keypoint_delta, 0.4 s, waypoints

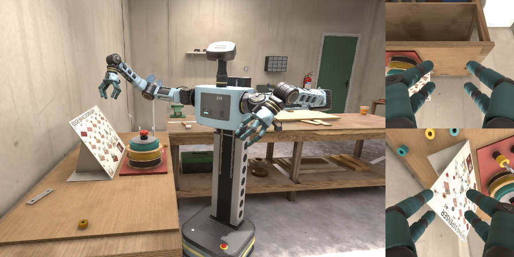R -486 173 1350, -7 93 -37, 98 -1 -21, 46, tips 19 -31 131, 19 31 131, -19 31 131, -19 -31 131. L 195 253 828, -66 75 -8, 12 0 -99, 46, tips 19 31 131, 19 -31 131, -19 -31 131, -19 31 131. Base. Camera 1322, 0 26 97, 100 -2 0

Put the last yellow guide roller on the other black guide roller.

R448659537494500507502501502t500500500i500500500m500500500r500501500 L500500500499500505500500496t500501500i500500500m500500500r500500500 B500500500
